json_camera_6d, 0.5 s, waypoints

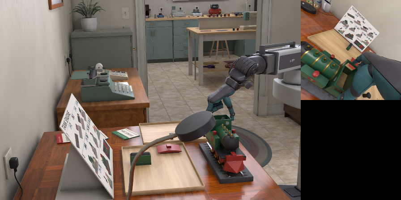R 268 73 1588, 3 96 27, -99 6 -9, 61, tips 14 -9 122, 15 101 119, 7 32 70, -7 29 65, -17 31 57. Base. Camera 659, -3 -96 -26
{"arm": {"position": [0.268, 0.073, 1.588], "rotation": [0.098, 0.266, -0.959, -0.995, 0.056, -0.086], "gripper": 0.061, "thumb": [0.014, -0.009, 0.122], "index": [0.015, 0.101, 0.119], "middle": [0.007, 0.032, 0.070], "ring": [-0.007, 0.029, 0.065], "little": [-0.017, 0.031, 0.057]}, "base": [0.000, 0.000, 0.000]}

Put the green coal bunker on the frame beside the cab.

{"arm": {"position": [0.251, 0.042, 1.576], "rotation": [0.098, 0.266, -0.959, -0.995, 0.056, -0.086], "gripper": 0.062, "thumb": [0.015, -0.008, 0.122], "index": [0.015, 0.102, 0.119], "middle": [0.007, 0.036, 0.085], "ring": [-0.009, 0.031, 0.077], "little": [-0.017, 0.032, 0.069]}, "base": [0.000, 0.000, 0.000]}
